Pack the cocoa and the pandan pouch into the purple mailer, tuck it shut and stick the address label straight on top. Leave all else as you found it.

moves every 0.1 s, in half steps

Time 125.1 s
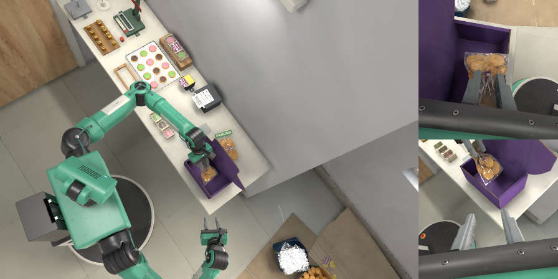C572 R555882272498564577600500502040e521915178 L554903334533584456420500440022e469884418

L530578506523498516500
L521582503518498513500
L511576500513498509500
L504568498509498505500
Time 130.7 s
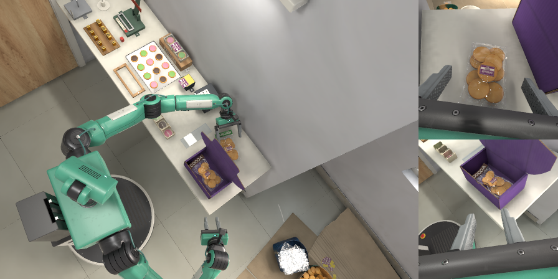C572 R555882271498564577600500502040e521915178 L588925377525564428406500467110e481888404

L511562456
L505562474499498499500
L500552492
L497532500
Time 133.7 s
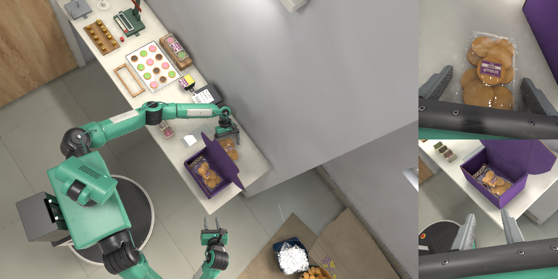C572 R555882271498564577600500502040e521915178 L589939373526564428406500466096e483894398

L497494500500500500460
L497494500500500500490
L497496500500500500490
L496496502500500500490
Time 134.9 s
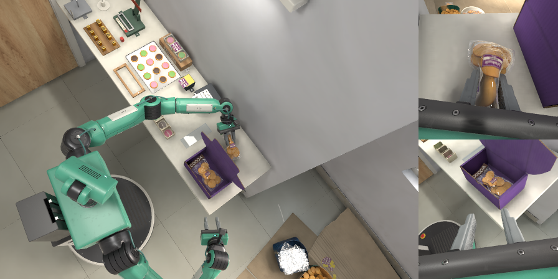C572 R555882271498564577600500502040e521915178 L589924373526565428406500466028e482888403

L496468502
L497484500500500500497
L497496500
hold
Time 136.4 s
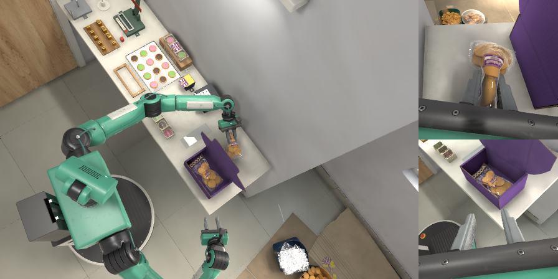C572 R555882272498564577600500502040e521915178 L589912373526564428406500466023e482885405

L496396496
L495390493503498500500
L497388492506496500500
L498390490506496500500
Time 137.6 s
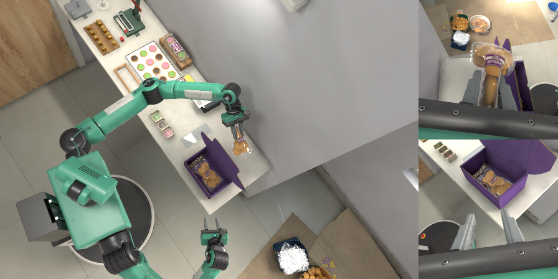C572 R555882271498564577600500502040e521915178 L581850358532570436410502457023e483854410

L429484421496494502500
L426496418494494503500
L426506421494494503500
L428526425497492503500
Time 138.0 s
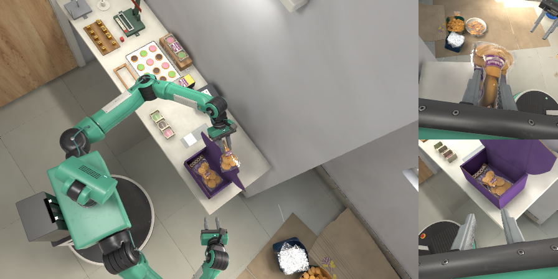C572 R555882271498564577600500502040e521915178 L569849343534569436412499452023e478858415

L435548435502492504500
L449574453503492506500
L465592473504490504500
L477602492507490504500
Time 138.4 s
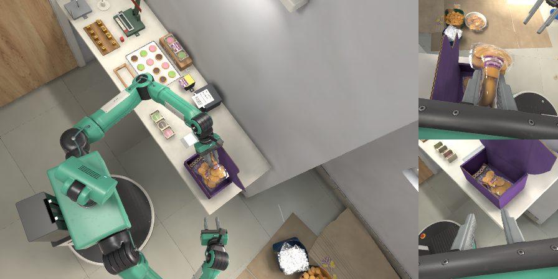C572 R555882271498564577600500502040e521915178 L556864330537571440416497446023e474864419

L485606502510492504500
L489608506510492504500
L492606506510492504500
L492592506507492504500
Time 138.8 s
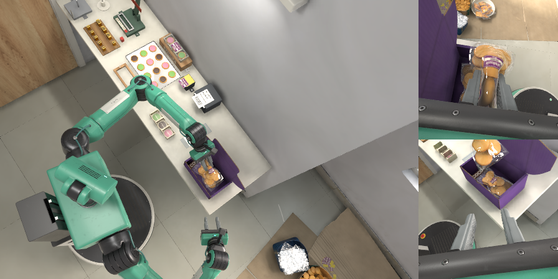C572 R555882271498564577600500502040e521915178 L554887331538577448420499440023e470873421

L493572505506494503500
L493542505504496501500
L496512502
hold
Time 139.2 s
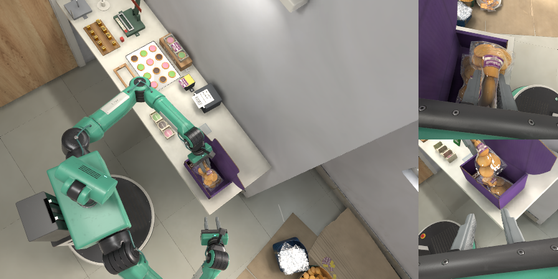C572 R555882271498564577600500502040e521915178 L554897331538579452422500438023e469877421

hold
hold
hold
hold
L499496501
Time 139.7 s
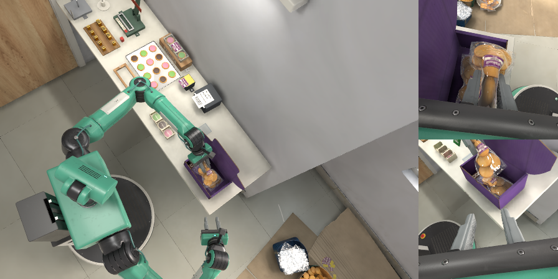C572 R555882271498564577600500502040e521915178 L554897331538579452422500438023e469877421

hold
hold
hold
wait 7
L507522504504500493500
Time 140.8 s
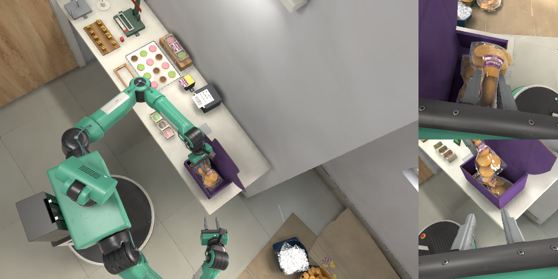C572 R555882271498564577600500502040e521915178 L554897331538579452422500438023e469877421

L516550509507502487500
L520572513509502487500
L519580515512500487500
L513580512514500491500
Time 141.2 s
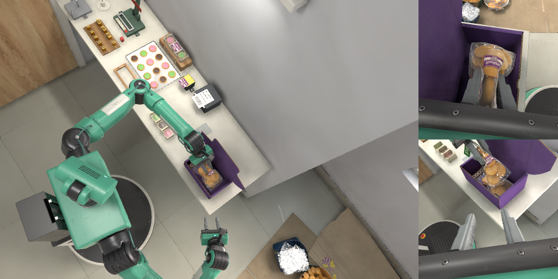C572 R555882272498564577600500502040e521915178 L558911334545578457422511439023e467883420

L508580512514498497500
L506566508510498498500
L506558505
L507546501503500500500
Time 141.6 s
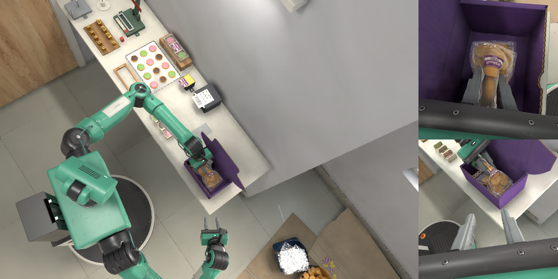C572 R555882271498564577600500502040e521915178 L560925335546580463422517440023e467889418

L506540500501500501540
L503522497
hold
hold
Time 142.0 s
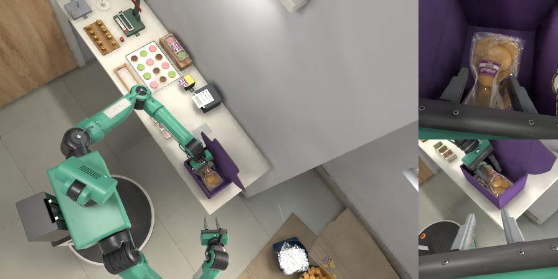C572 R555882271498564577600500502040e521915178 L561932335546581463422517440063e467892417

hold
hold
hold
hold
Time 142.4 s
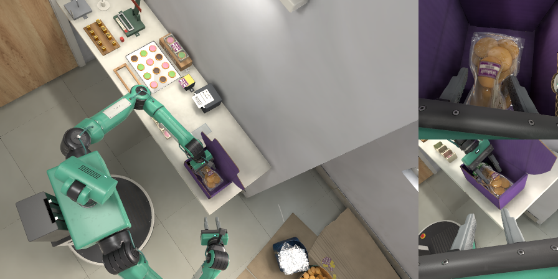C572 R555882271498564577600500502040e521915178 L561932335546581463422517440063e467892417

hold
hold
hold
hold
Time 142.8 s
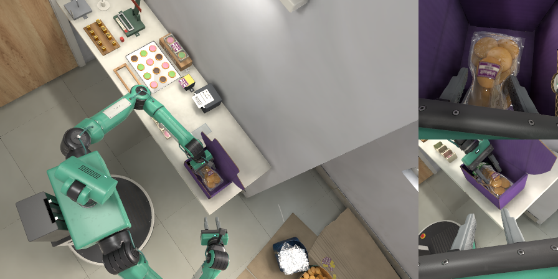C572 R555882271498564577600500502040e521915178 L561932335546581463422517440063e467892417

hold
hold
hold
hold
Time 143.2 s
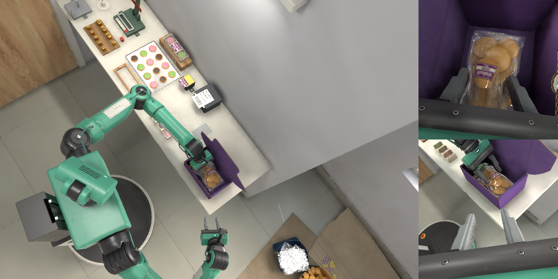C572 R555882271498564577600500502040e521915178 L561932335546581463422517440063e467892417

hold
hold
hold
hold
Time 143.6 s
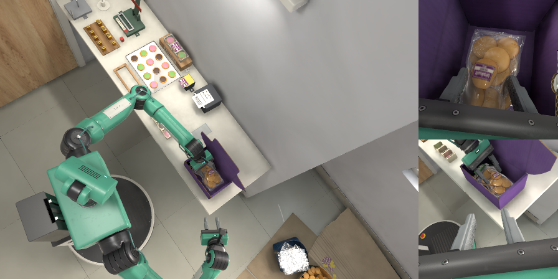C572 R555882271498564577600500502040e521915178 L561932335546581463422517440063e467892417

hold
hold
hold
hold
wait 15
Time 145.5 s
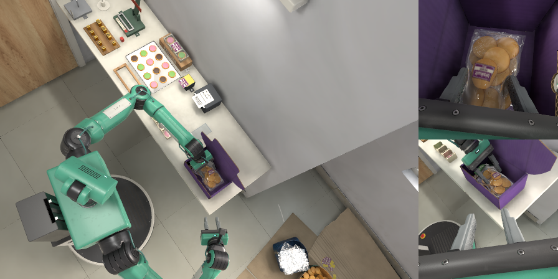C572 R555882271498564577600500502040e521915178 L561932335546581463422517440063e467892417

R491512527500494500500 L492472500
R487528556500488500500 L483444501
R481542580500484500500 L475424501499500499500
R480548587499482499500 L467420500497500500500
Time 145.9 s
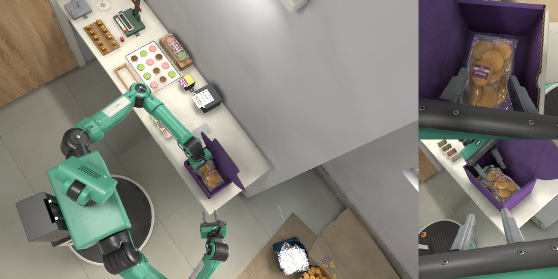C572 R553888281493564577600500509040e523918183 L559922335546581463422517440063e467888419

R479544582499482499500e518528563 L450420501492500503500
R483534566500486500500 L436420504485502505500
R489518539500492500500 L427430520482502505500
L425438537483502504500
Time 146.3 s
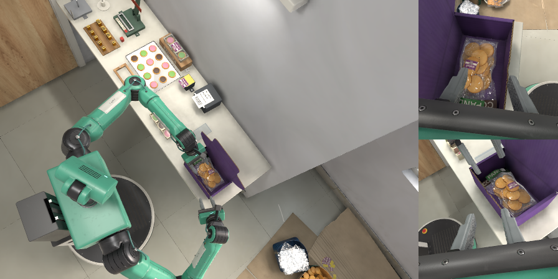C572 R551895295485564575598501520040e526922194 L547906336544578455422509439063e460883426

L432458559487502502500
L442474577489502500500
L447484590492502500500
L450488593493502499500e400486538
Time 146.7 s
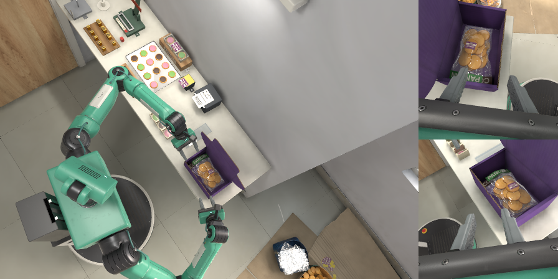C572 R551895295485564575598500520040e526922194 L534900352543574449421504439063e440881436

L453488590
L453488590496500499500
L456488590493502499500
L464488595493502499500
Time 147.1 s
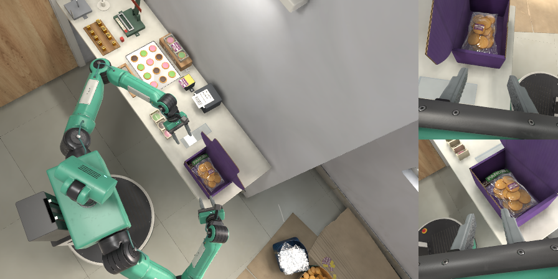C572 R550895295485564575598500520040e526922194 L525897371544572446421502439063e420878442

L493486594493502499500
L523486587491502498500
L559488563491502498500
L585490540493500499500
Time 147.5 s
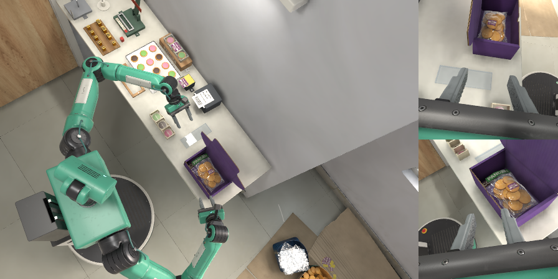C572 R550895295485564575598500520040e526922194 L528895389544567441420500440063e416878442

L601492523496500499500
L603492516496500499500
L587494509497500497500
L567494507497500497500
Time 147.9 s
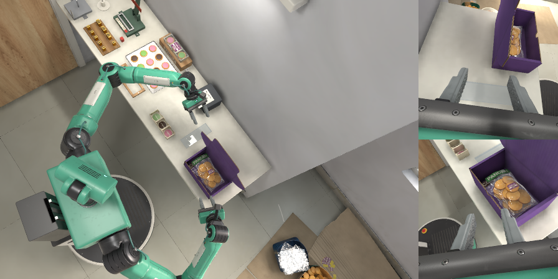C572 R551895295485564575598500520040e526922194 L549893394544565438419498441063e435880438

L538496503
Le517494496
hold
hold
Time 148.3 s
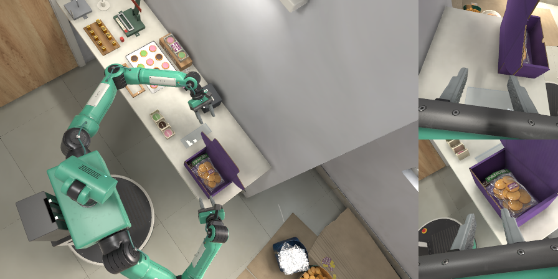C572 R550895295485564575598500520040e526922194 L554893394544564437419498441063e439880437

hold
hold
L499500499
L500500497
hold
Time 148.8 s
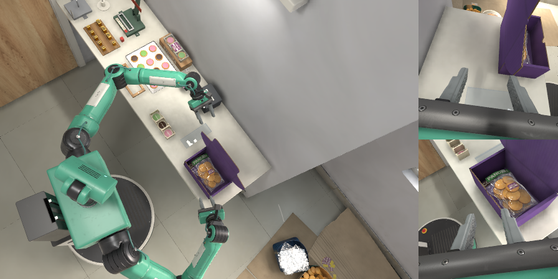C572 R551895295485564575598500520040e526922194 L554893394545564437419498441063e439880437

hold
hold
R498516514500490500500
R497534533500478500500
R499548548500468500500
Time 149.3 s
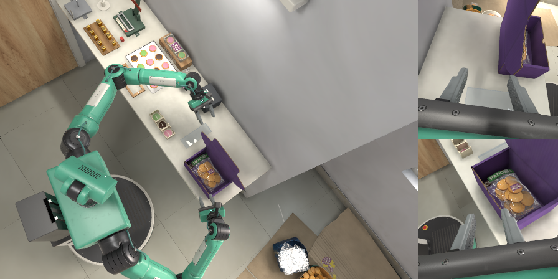C572 R550899298479564574596500527040e527923197 L554893394545564438419498441063e439880437

R501554552500464500500
R499558554500462500500
R498560552500464500500
R493558546501472499500e504514555
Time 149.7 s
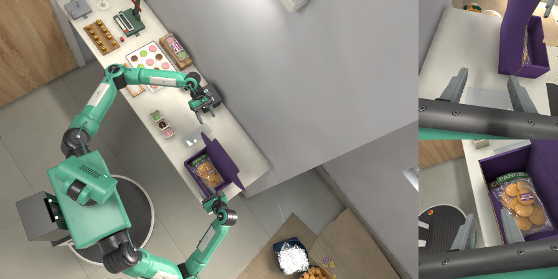C572 R551911310460564565586501552040e530925208 L554894394545564437419498441063e440880437

R489558539501480499500
R484554532500490500500
R484548523
R489530512
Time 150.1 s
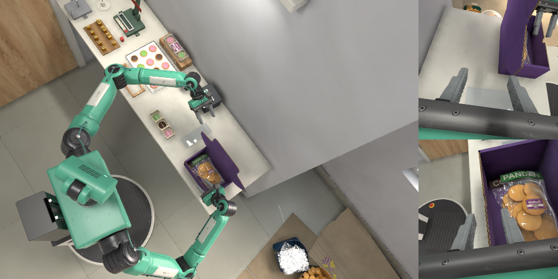C572 R548923318454564561580501560040e528929214 L554893394545564437419498441063e439880437

hold
R499500499
R499498499500500500460
hold
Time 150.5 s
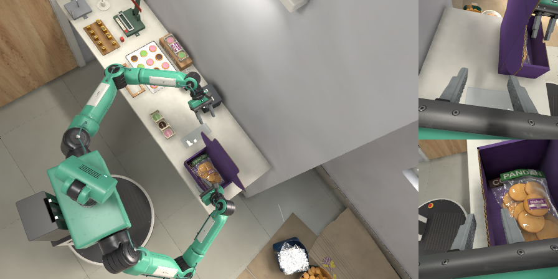C572 R548924318454564562580500559039e527930214 L554893394545564437419498441063e439880437

hold
hold
hold
hold
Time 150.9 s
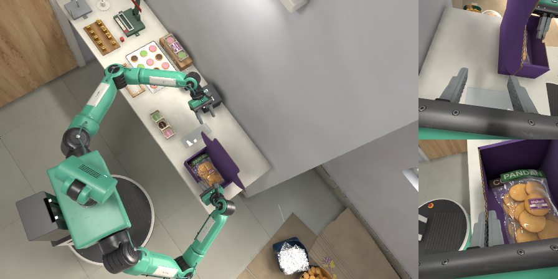C572 R548924318454564561580500560003e527930214 L554893394545564437419498441063e439880437

L501500496
L509514481500498500500
L521530462
L528542447500496500500
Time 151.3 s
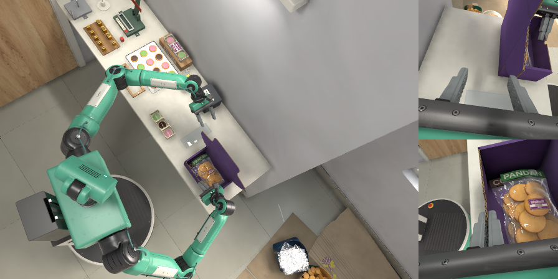C572 R548924318454564562580500560003e527930214 L556896392545564438420498440063e442881436

L524546441
L500532441
L475514447500498500500
L467504448
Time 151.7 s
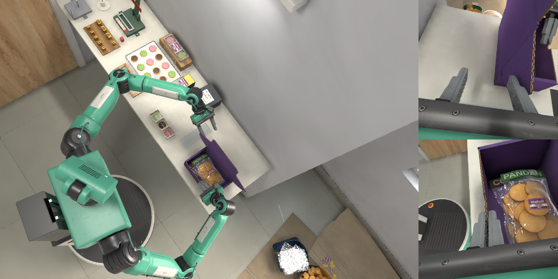C572 R548924318454564561580500560003e527930214 L557904379546564439421498439062e443885434

L474502446
L490500440
L506500437
L520498443500506500500
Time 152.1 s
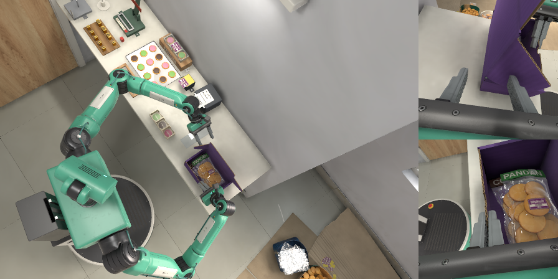C572 R548924318454564562581500559003e527930214 L555905369546564439421498438062e444886433

L532496448500512500500
R497498500 L538496456500516500500
L535498465499516499500
L522498479500510497500
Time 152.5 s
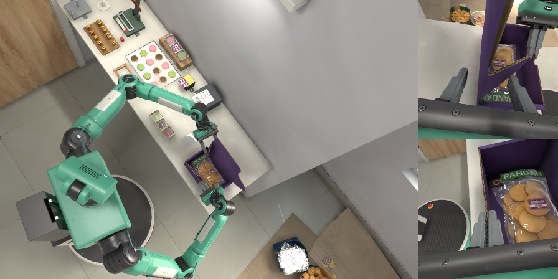C572 R548924318454564562581501559003e527930214 L562905358539564434415498447063e455887427

hold
hold
L497498500500500500460
L499498501500500500460
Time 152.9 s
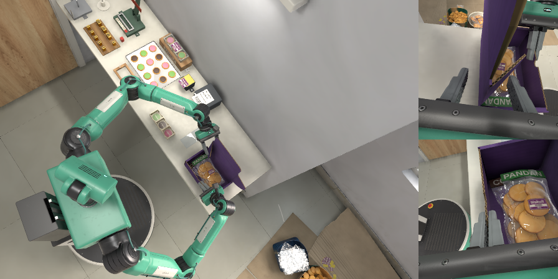C572 R548924318455564562581500559003e527930214 L563905357538564433414499449051e457887426

L500498500500498500460
L500498500500498500477
hold
hold
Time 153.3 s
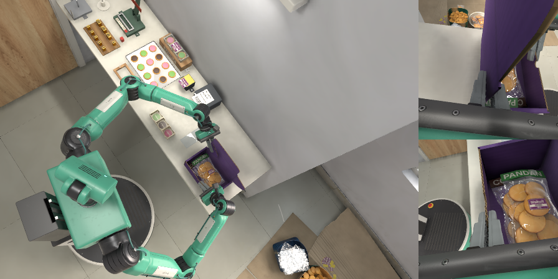C572 R548924318454564562580500559003e527930214 L563904357539564434415498448008e457887426

hold
L496500499500500500497
hold
hold
